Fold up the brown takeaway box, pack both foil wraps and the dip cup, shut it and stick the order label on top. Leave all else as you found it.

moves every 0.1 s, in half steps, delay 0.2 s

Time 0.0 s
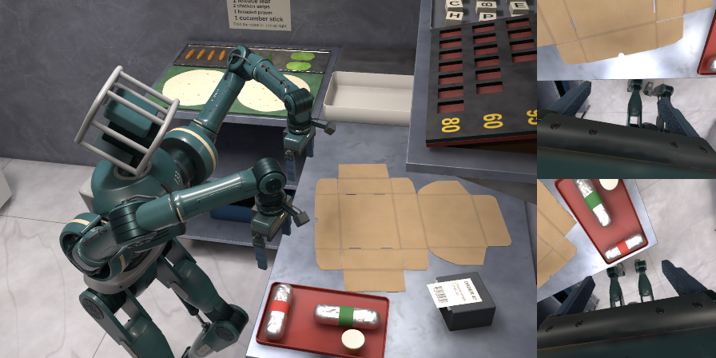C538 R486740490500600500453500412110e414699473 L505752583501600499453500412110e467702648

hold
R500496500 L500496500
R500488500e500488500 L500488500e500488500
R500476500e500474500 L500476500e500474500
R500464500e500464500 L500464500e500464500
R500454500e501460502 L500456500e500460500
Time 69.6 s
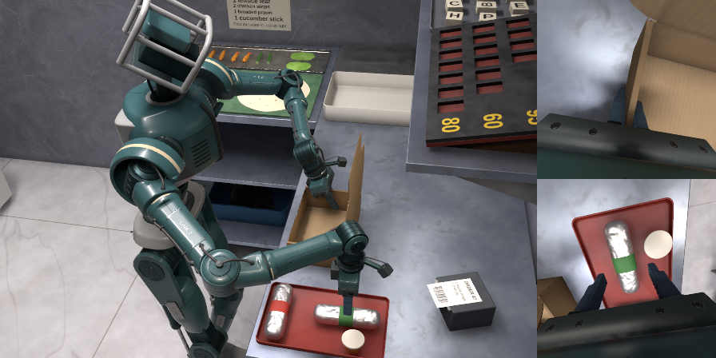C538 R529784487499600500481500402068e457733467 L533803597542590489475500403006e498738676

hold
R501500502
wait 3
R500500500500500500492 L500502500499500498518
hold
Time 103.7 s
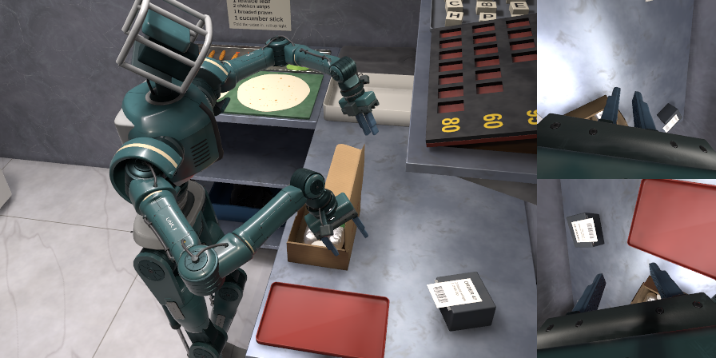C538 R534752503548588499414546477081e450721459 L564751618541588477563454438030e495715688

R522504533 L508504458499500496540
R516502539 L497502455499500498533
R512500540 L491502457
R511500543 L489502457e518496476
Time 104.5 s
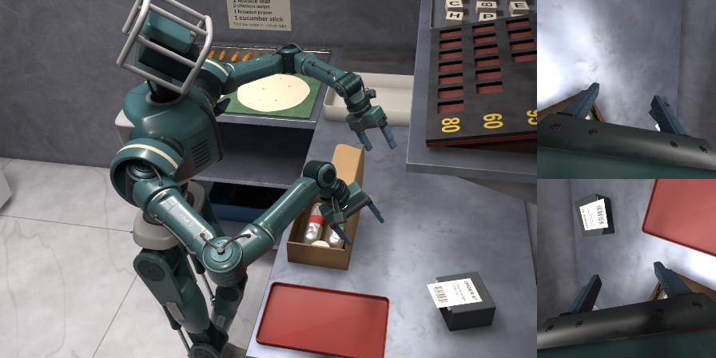C538 R541753518551586499416549476086e460723467 L564753602545586476561451439086e501716679

R462506541507500502500 L449504482495500506500
R475508541511500509500 L458508477495502512500
R484508543515498514500 L464508471496502520500
R494510542516496520500 L473510466495504526500
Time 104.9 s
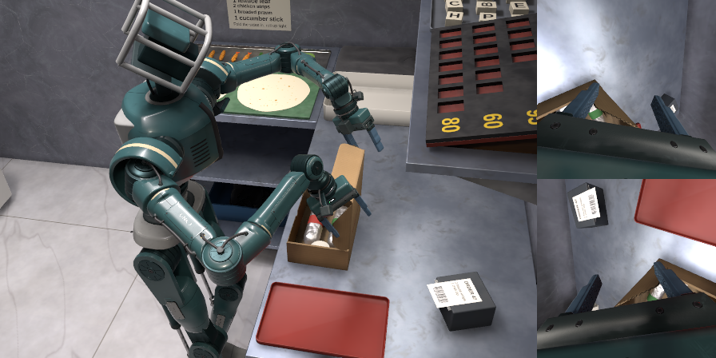C538 R533754526549587502415548478086e460724467 L553753599542587474563452439086e500717681

R501512537516494526500 L481510466497506530500
R503510537515492529500 L484510467501506531500
R499510538514492527500 L480510468503506532500
R486516536512494526500 L470516478503506530500
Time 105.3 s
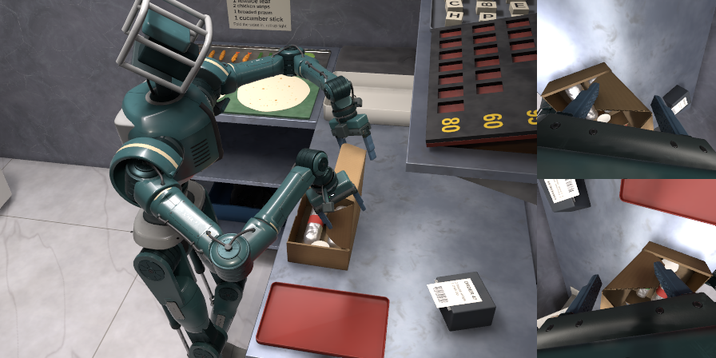C538 R532756534531594514408534479086e466725473 L548756592521594472570466437086e505717674

R471526529511494524500 L459526489502506527500
R459540523511494522500 L452538502501506525500
R451550519510494520500 L448548509501506523500e491518513
R452556514510496512500 L452556512498504513500e485518525
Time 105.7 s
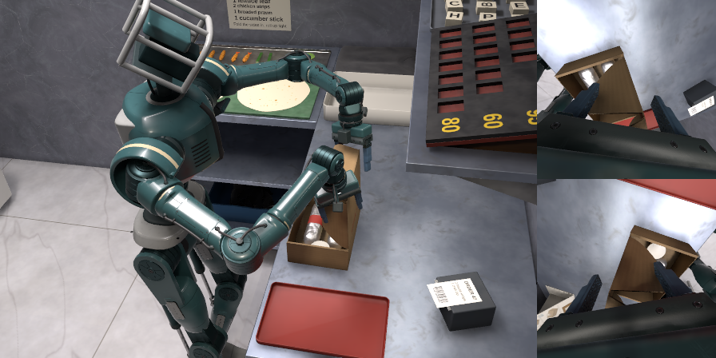C538 R526762541512596524405518476086e468728476 L540761589499596473572482433086e507720670

R457556511 L456558513497502505500
R464560507502500501497 L464562513
R472570504 L472572511
R488552502 L487554504
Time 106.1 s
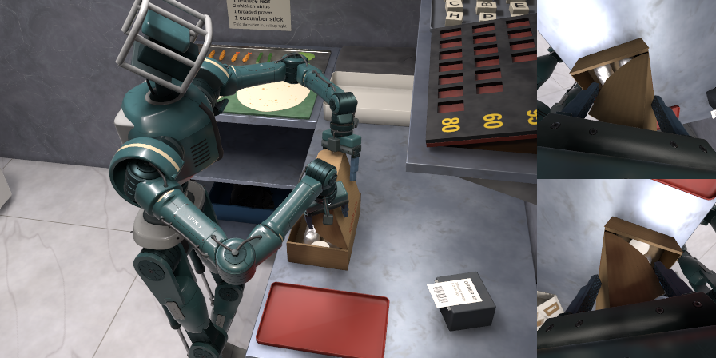C538 R517772544510595529404517476086e462735473 L530771591495596471572483432086e503724675

R490530501 L490534503501500502500
R494514502 L492516502
R498506501 L496508501
hold
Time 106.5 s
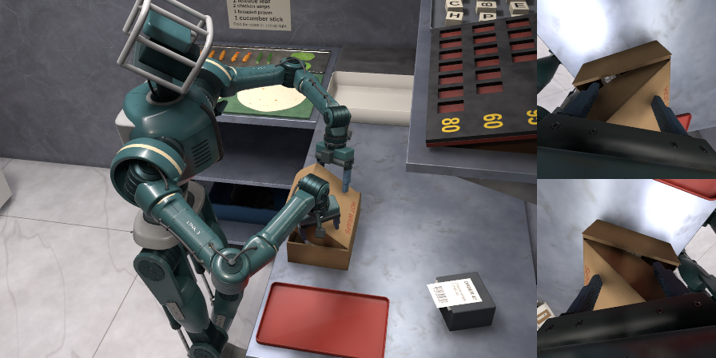C538 R515780544508595529404515476084e461738473 L528779592493595471572484432086e502727676

hold
R496474478494500500460 L509470524508500498522
R491448457487502500460 L518436547512498492500
R497440449489502499460 L506420542512494484500
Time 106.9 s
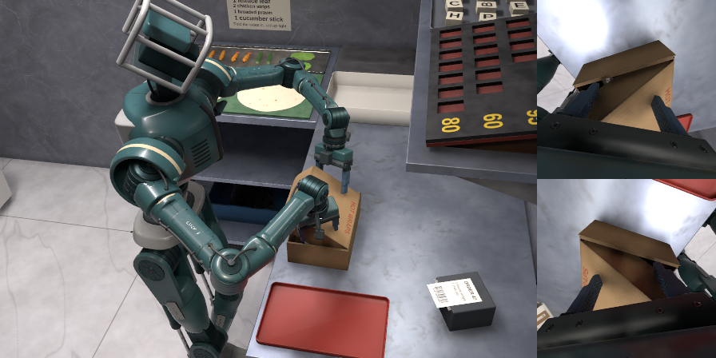C538 R514779542507596527404514475079e460737472 L529778594493596473572486432089e501726677

R509448447494502500460 L487424527510492478500
R524470441501504502460 L472434512507488473500
R535498435507504502460 L461448497504486472500
R548514444509502502460 L461466461505488475500e524480468
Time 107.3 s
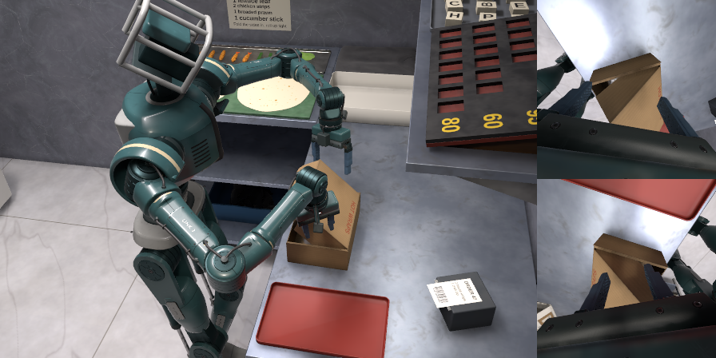C538 R516768530508597522404513477043e458730467 L527761601511597480573479435108e499718682

R560522457509502502466 L467482426506490479500e549486427
R570530477510502499500 L473494410506492484500e555492404
R573534493510500497500 L474498407505494488500
R573534501507500496500 L473500410505494488500
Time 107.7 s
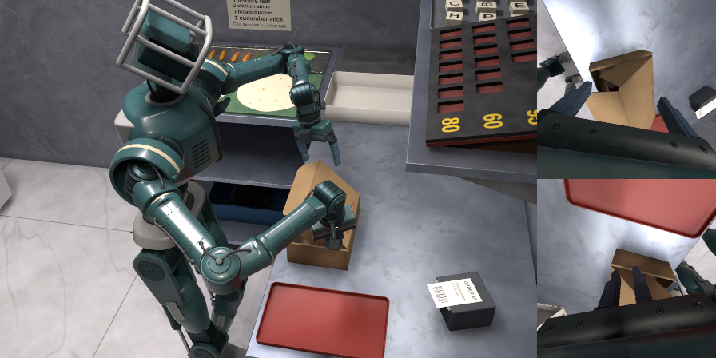C538 R529772521507595530403514479007e460732469 L519756587528595486574469440108e507715669

R573534505507500496500 L471504417504494486500
R566538520508500498500 L456526451501498483500
R553540538508500498500 L441550491497500484500
R530538560507500496500 L441560511496500487500e501532489
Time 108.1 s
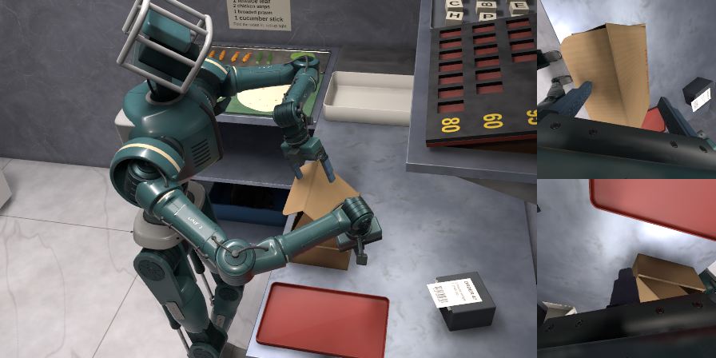C538 R543779522508593535403516480000e468734479 L514757571537592490573465442108e514716647

R511536572505500496500 L458558513498500492500e496542493
R503538574505500496500 L498544501502500508500
R500536575505500496500 L533530490504500522500
R479532569504500499500 L545522489506500527500
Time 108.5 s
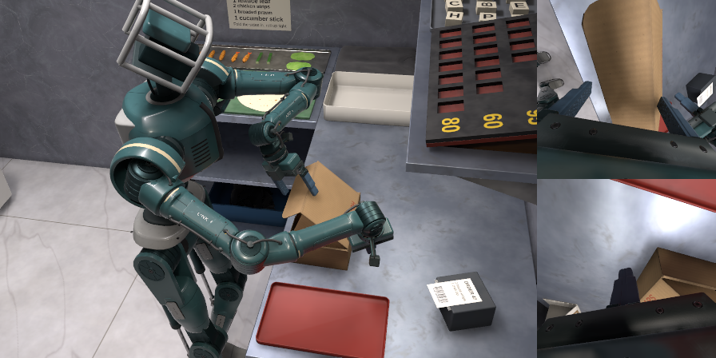C538 R548788537510591541404519481000e472738488 L504770572542590489571460442108e513724646

R461524558504500499500 L539522490509500529500
R470514532 L535524492509500531500
L533536492512502534500
L525554494517504535500
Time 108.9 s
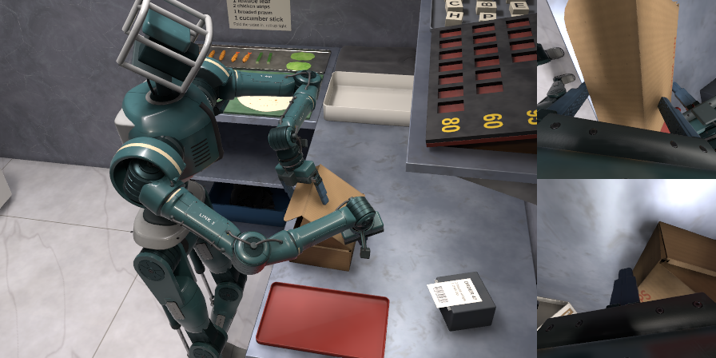C538 R544793547512590542404522482000e471743489 L512771570529595490577471443110e513724649

L513558500519504530500
L502536501511502517500
L495522504507502508500
L487518506
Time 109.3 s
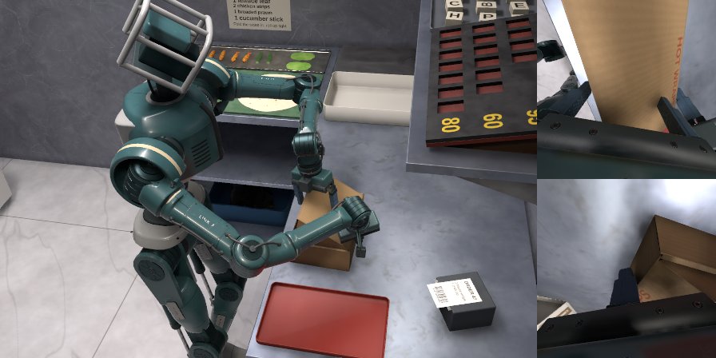C538 R543794548511590543404521481000e471743489 L517780569512599495580488441108e512728646

L481514506
L475512507504500507500
L473510508503500511500
L481510506506500519500
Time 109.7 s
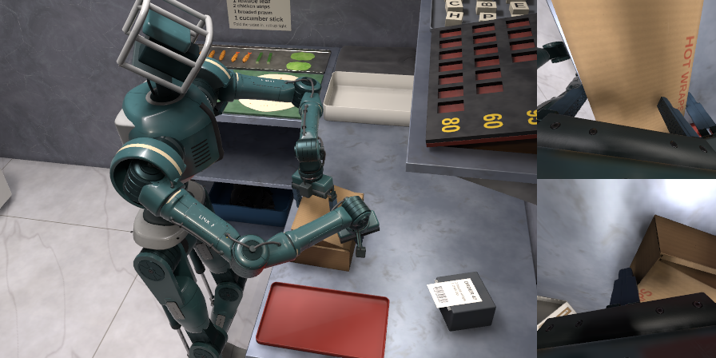C538 R543794549511590543404521481000e471743489 L514783570508600498580492441108e512730646

L489510503507502523500
L492512502506502519500
L496514501504500513500
L498512501
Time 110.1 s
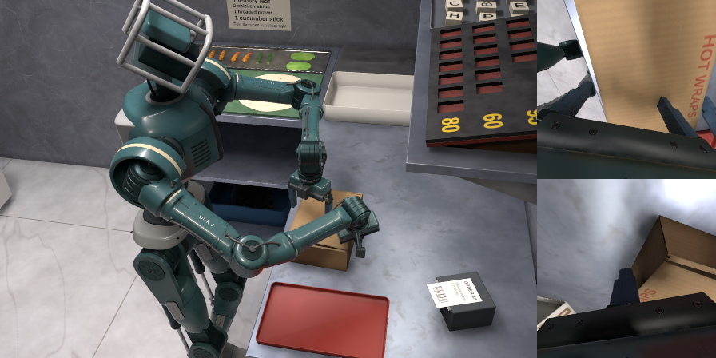C538 R543794549511590543404521481000e470743489 L511785570496600501580504440108e511732645

Le501496498
hold
hold
hold
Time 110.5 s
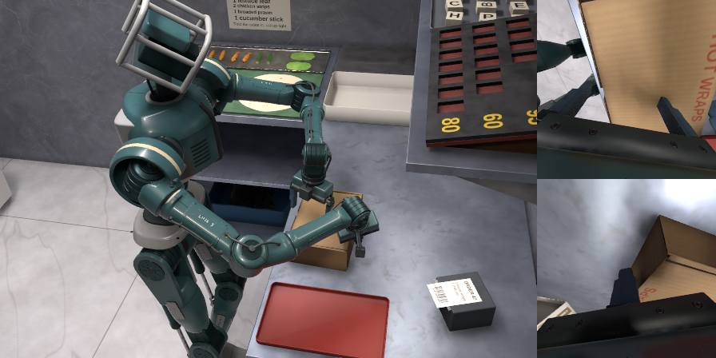C538 R543794549511590543404521481000e470743489 L511786570493600501580506440108e512731645

hold
R513466488500500500540 L499466504503504503460
R525432474500502500540 L502430508501508504460
R520416463499502496540 L510430514498518501460
R511422455495504491540 L513456523496528499500
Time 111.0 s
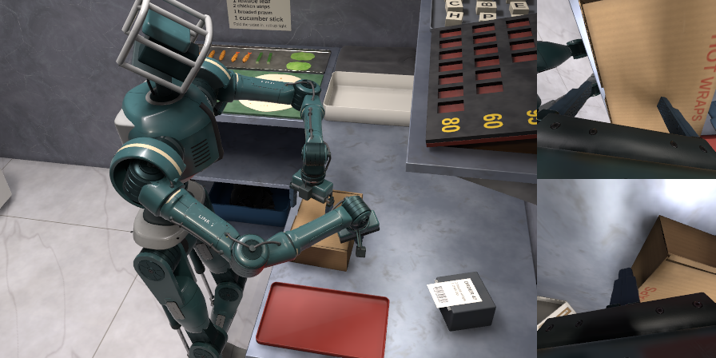C538 R545789547511590543404521482004e472739488 L511781571492600502579507439108e512728645

R522442441494508481540 L518474526495534497500
R535466429492510473540 L518486526494534495460
R542480423491510469500 L516492525493534496460
R544482424488510468500 L516492526493534498460
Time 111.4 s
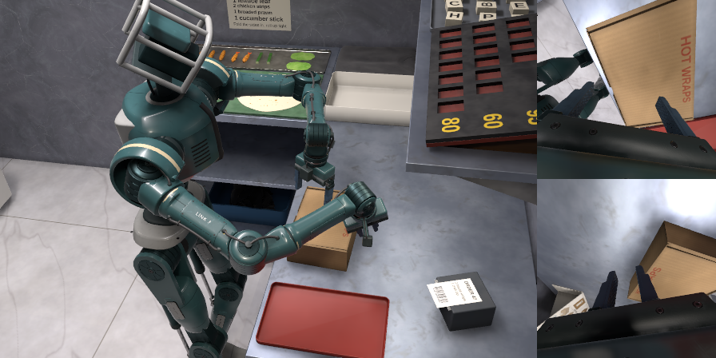C538 R550774533525589538407533486044e469734480 L514772577494600500561503421088e512724651

R542486425488512468500 L517494528495534497460
R542490425491512469500 L516494526495534497460
R542496425491512469500 L516492526493534498464
R540504425491512469500 L516492526493534498500
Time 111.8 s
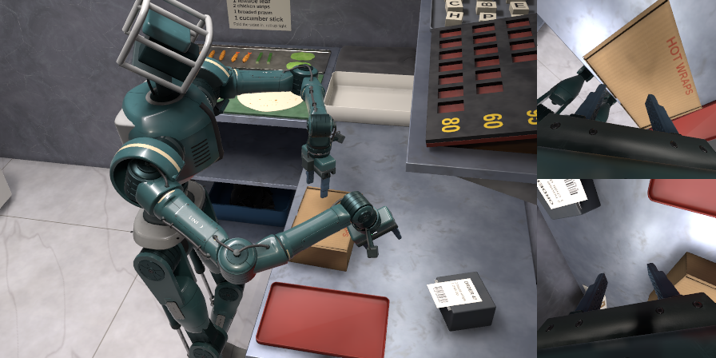C538 R559771518546584529415551490066e464733473 L517770582496600497542499409057e510723659

R540512425490512467500 L516494526495534497500
R540518423488512468500 L516494526495534497500
R540524423489512470500 L516494526493536498500
R538524430491510471500 L516494526493534496500e487490533
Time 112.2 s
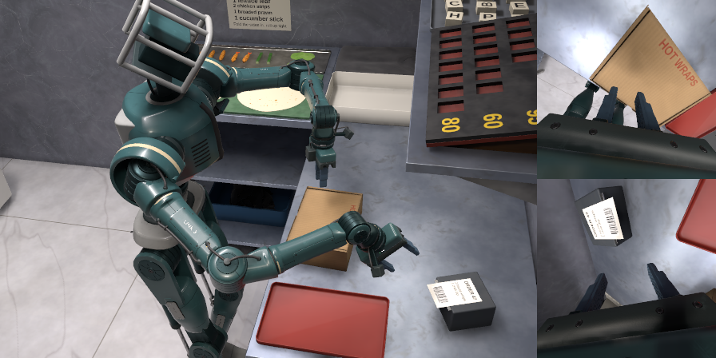C538 R568772502567572518428569492066e459736470 L521768588496600493516494402025e508722665

R523516458494506481500 L516492526494534495500
R506506486 L514492525495534497500
L514494527493534498500
L516494525495532497500
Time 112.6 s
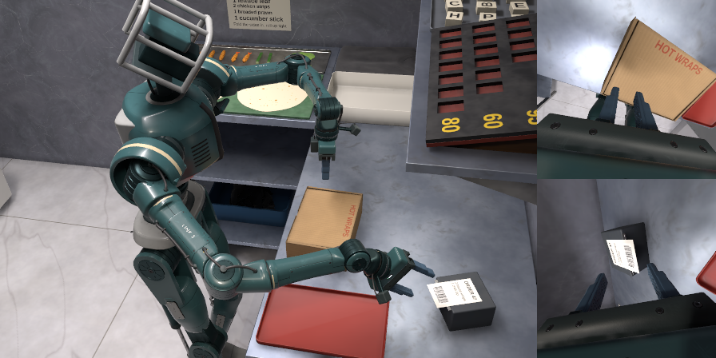C538 R574776490579560510440580492066e457739470 L524767593497599489490489401025e505721672

L508496514498520499500
hold
L500500500
hold
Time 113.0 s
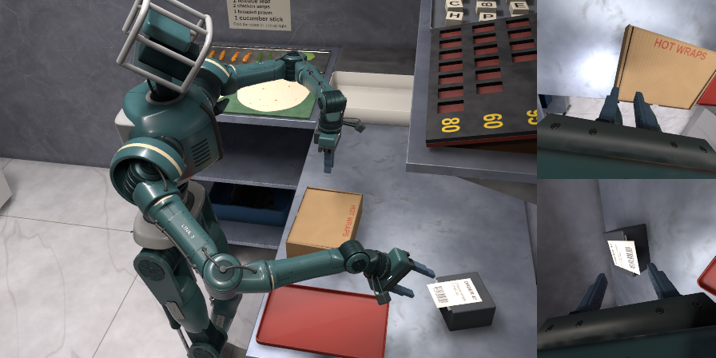C538 R574776490579560510440580492066e457739470 L526766598496599487471486405025e504720675

R504504501
R528530502
R552552505
R561542507
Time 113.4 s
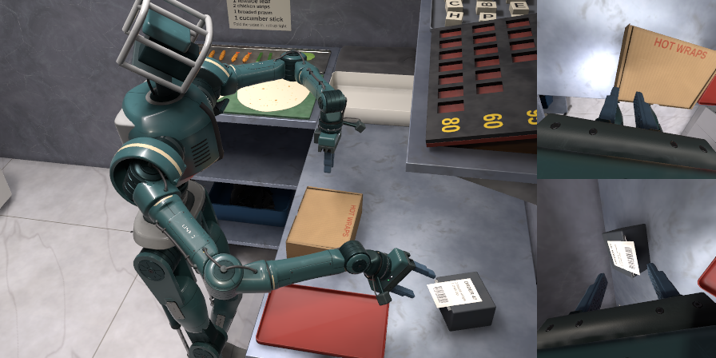C538 R577778490579560510440580492066e459740473 L526766598496599487471486405025e504720675

R554518505
R530504503
hold
R501500498 L500500500
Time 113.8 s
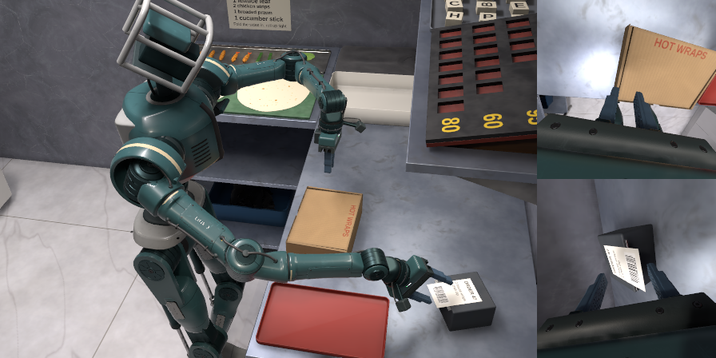C538 R587784492579560511440580492066e469740484 L527766598496599487471486405025e504720675

hold
hold
hold
hold
R500500500500500500460
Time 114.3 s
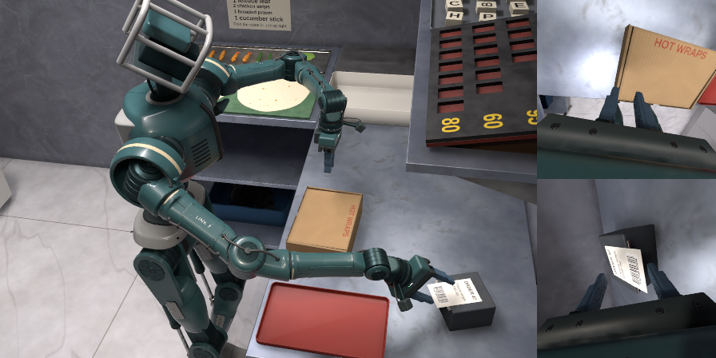C538 R587784491579560510440580492066e470740485 L527766598496599487471486405025e504720675

R500500500500500500460
R500500500500500500460
R500500500500500500460
R504496501499500498460
R508498500499500498462
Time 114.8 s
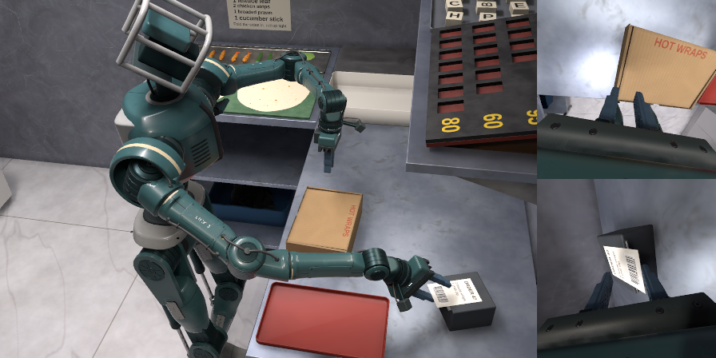C538 R586784491579561510440579492038e469740484 L526766598496599487471486405025e504720675

hold
hold
R498498501
hold
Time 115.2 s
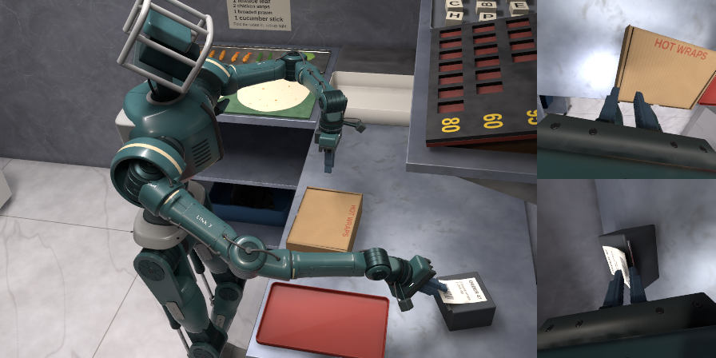C538 R588784491579560510440580492000e470740485 L527766598496599487471486405025e504720675

R500486500 L500500521500496500500
R500456500 L499500561500486500500
R494424502 L500500590500478500500
R481412508 L500500596500476500500
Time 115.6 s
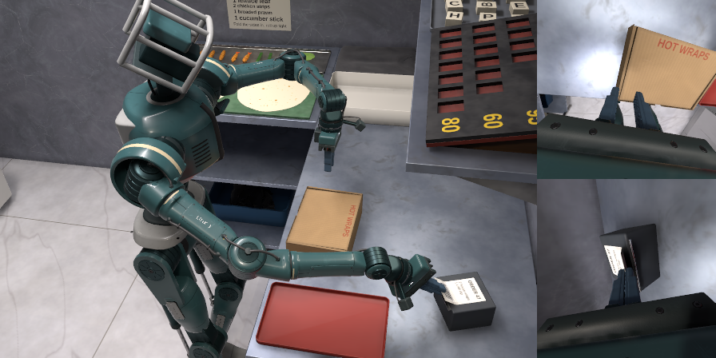C538 R588780491579560510440580492000e469738483 L527766604496599487476486404025e500720680

R468426526500502500500e473486460 L500500596500478500500
R458454554e472504471 L499500594500478500500
R451478579500502500500e478512482 L499500573500482500500
R449488588500504500500 L500500535
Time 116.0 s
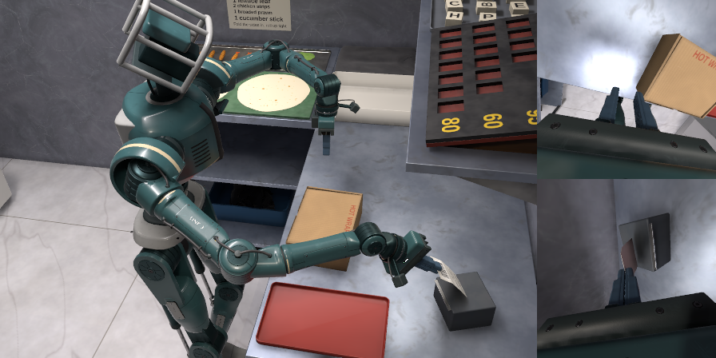C538 R581765498579560509440580493000e464735475 L526766625499599486493486401025e486718696

R449496588
R451498588502504499500
R452498590502504499500
R450494592500504500500
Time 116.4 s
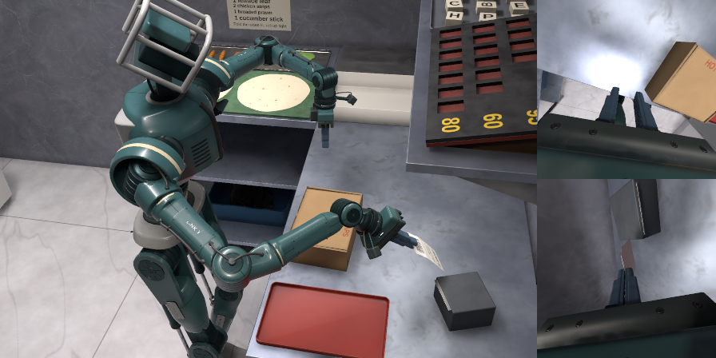C538 R570763517580560507440580495000e462739474 L526766629500599486497486401025e483717698

R450494590
R451494588501504502500
R451496588
R450496590500504500500
